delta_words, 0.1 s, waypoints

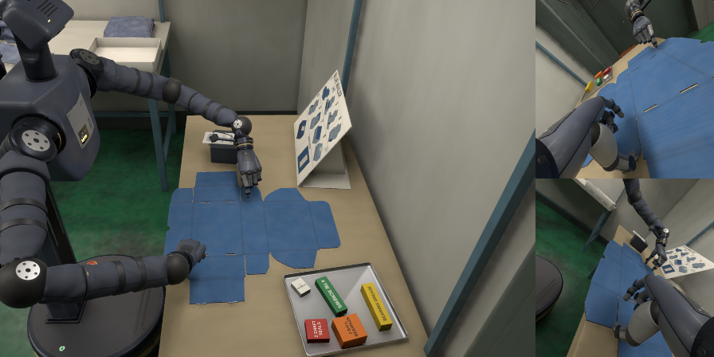R -183 978 807, 3 97 24, 10 -24 97, 28, tips 14 17 123, 16 75 121, 6 45 63, -10 43 56, -22 42 51. L -34 980 1146, 6 97 -23, -24 24 94, 43, tips 13 -7 120, 15 -87 121, 6 -43 74, -10 -41 66, -21 -39 60. Base. Camera 1780, 3 63 78, 100 -4 0

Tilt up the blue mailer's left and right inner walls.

R left 1 down 2 away 1 tipaway 0 close 1t502501499i499500500m500500500r500500500l501499501 L near 2 tipnear 1 close 1t500498499i500500500m500500500r500500500l500499499 B500500500
